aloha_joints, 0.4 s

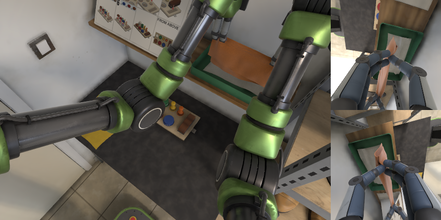R joints -15 51 91 -15 -100 -167, 709 -88 604, 7 0 -100, -99 12 -7, 0, tips 0 -10 144, 12 3 145, -12 2 146. L joints -14 51 91 -15 -100 -166, 709 91 603, 7 0 -100, 99 12 7, 0, tips 0 15 143, 12 1 144, -12 2 145. Torso joints 819. Base. Camera 210 -66 991, 43 30 -85, 59 -81 1
[-0.253, 0.894, 1.590, -0.257, -1.741, -2.906, 0.00, 0.000, 0.015, 0.143, 0.012, 0.001, 0.144, -0.012, 0.002, 0.145, -0.256, 0.898, 1.585, -0.255, -1.741, -2.909, 0.00, 0.000, -0.010, 0.144, 0.012, 0.003, 0.145, -0.012, 0.002, 0.146, 0.819, 0.000, 0.000, 0.000]

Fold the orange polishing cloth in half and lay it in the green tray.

[-0.247, 0.801, 1.608, -0.248, -1.681, -2.891, 0.00, 0.000, 0.005, 0.139, 0.012, 0.009, 0.140, -0.012, 0.010, 0.141, -0.261, 0.813, 1.581, -0.254, -1.666, -2.884, 0.00, 0.000, 0.002, 0.138, 0.012, -0.006, 0.141, -0.012, -0.009, 0.141, 0.819, 0.000, 0.000, 0.000]
